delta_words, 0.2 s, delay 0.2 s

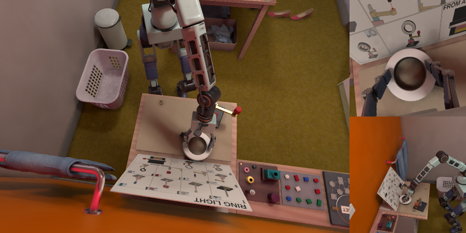R 90 813 159, -7 89 -45, -99 0 15, 94. Base. Camera 1648, -2 94 35, 100 2 0

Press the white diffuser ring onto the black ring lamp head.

R left 1 down 7 tipaway 1 open 10 B500500500
